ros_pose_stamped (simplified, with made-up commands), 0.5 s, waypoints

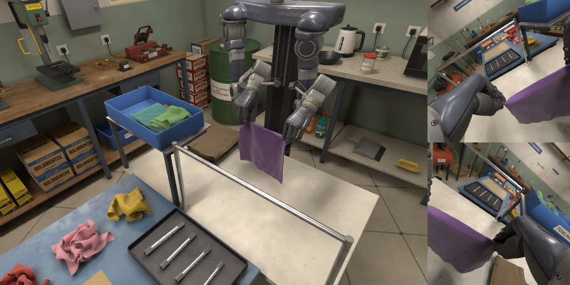R 383 125 265, 14 6 -99, 99 6 14, 0, tips 12 40 124, 22 52 126, 2 51 126, -12 47 121, -28 49 109. L 371 321 264, 15 -17 -97, -99 -6 -14, 0, tips 10 -40 125, 22 -50 125, 1 -53 127, -12 -47 121, -27 -49 109. Base. Camera 1131 719 845, -55 -60 -58, -71 70 -5
right_pose: {position: {x: 0.3832, y: 0.1245, z: 0.2645}, orientation: {x: 0.682, y: 0.728, z: 0.070, w: 0.029}}
right_gripper: {position: 0.0000}
right_thumb: {thumb_x: 0.0120, thumb_y: 0.0404, thumb_z: 0.1244}
right_index: {index_x: 0.0218, index_y: 0.0521, index_z: 0.1262}
right_middle: {middle_x: 0.0020, middle_y: 0.0511, middle_z: 0.1264}
right_ring: {ring_x: -0.0123, ring_y: 0.0469, ring_z: 0.1214}
right_little: {little_x: -0.0279, little_y: 0.0486, little_z: 0.1091}
left_pose: {position: {x: 0.3708, y: 0.3214, z: 0.2637}, orientation: {x: 0.720, y: -0.684, z: 0.113, w: 0.009}}
left_gripper: {position: 0.0000}
left_thumb: {thumb_x: 0.0103, thumb_y: -0.0399, thumb_z: 0.1247}
left_index: {index_x: 0.0223, index_y: -0.0495, index_z: 0.1255}
left_middle: {middle_x: 0.0007, middle_y: -0.0528, middle_z: 0.1267}
left_ring: {ring_x: -0.0123, ring_y: -0.0466, ring_z: 0.1215}
left_little: {little_x: -0.0273, little_y: -0.0487, little_z: 0.1092}
base: {forward: 0.0000, left: 0.0000, turn_left: 0.000}

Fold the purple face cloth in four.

right_pose: {position: {x: 0.3810, y: 0.1239, z: 0.2640}, orientation: {x: 0.681, y: 0.728, z: 0.070, w: 0.029}}
right_thumb: {thumb_x: 0.0207, thumb_y: 0.0814, thumb_z: 0.1007}
right_index: {index_x: 0.0187, index_y: 0.0270, index_z: 0.1140}
right_middle: {middle_x: 0.0052, middle_y: 0.0374, middle_z: 0.1189}
right_ring: {ring_x: -0.0123, ring_y: 0.0468, ring_z: 0.1214}
right_little: {little_x: -0.0278, little_y: 0.0485, little_z: 0.1091}
left_pose: {position: {x: 0.3680, y: 0.3200, z: 0.2631}, orientation: {x: 0.720, y: -0.685, z: 0.111, w: 0.010}}
left_thumb: {thumb_x: 0.0201, thumb_y: -0.0820, thumb_z: 0.1009}
left_index: {index_x: 0.0179, index_y: -0.0263, index_z: 0.1129}
left_middle: {middle_x: 0.0053, middle_y: -0.0395, middle_z: 0.1187}
base: {forward: 0.0000, left: -0.0002, turn_left: 0.000}
